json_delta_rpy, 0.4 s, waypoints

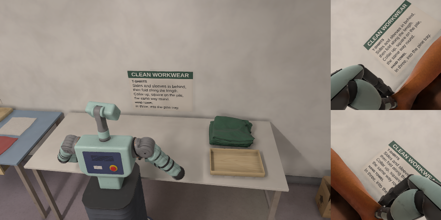R 428 -152 71, 69 13 -71, 70 13 70, 0, tips 12 32 105, 18 43 106, 3 42 106. L 418 97 70, 70 -9 -71, -70 10 -70, 0, tips 13 -32 104, 18 -42 106, 3 -40 105. Base. Camera -1114 -545 1449, 83 12 -55, 11 -99 -6

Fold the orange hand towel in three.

{"right": {"position": {"x": -26.8, "y": -0.4, "z": -13.0}, "rotation": {"roll": 0.4, "pitch": -2.3, "yaw": 0.8}, "thumb": {"thumb_x": 6.6, "thumb_y": 40.4, "thumb_z": -26.5}, "index": {"index_x": -3.3, "index_y": -26.9, "index_z": -16.6}, "middle": {"middle_x": 2.5, "middle_y": -15.7, "middle_z": -10.5}}, "left": {"position": {"x": -27.6, "y": -0.5, "z": -12.4}, "rotation": {"roll": -0.5, "pitch": -2.3, "yaw": -0.8}, "thumb": {"thumb_x": 5.8, "thumb_y": -38.6, "thumb_z": -25.3}, "index": {"index_x": -3.0, "index_y": 27.2, "index_z": -17.4}, "middle": {"middle_x": 1.8, "middle_y": 14.2, "middle_z": -9.3}}, "base": {"forward": 0.1, "left": 0.2, "turn_left": 0.0}}
